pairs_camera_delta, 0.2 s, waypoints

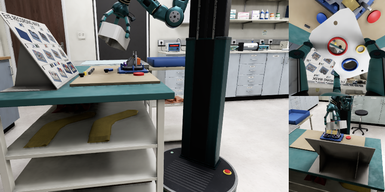R -162 -332 988, -34 94 -1, 25 8 -96, 131, tips 0 -73 155, 71 41 153, -58 34 155. Base. Camera 1014, -1 -97 -26

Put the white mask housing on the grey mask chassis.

position x=+35 y=+2 z=+36 rotation rx=+11.2 ry=-10.6 rz=-11.5 grip=-15 thumb thumb_x=+3 thumb_y=+18 thumb_z=+2 index index_x=-35 index_y=-31 index_z=+5 middle middle_x=+15 middle_y=+6 middle_z=+1 | base forward=+0 left=+0 turn_left=+0.0
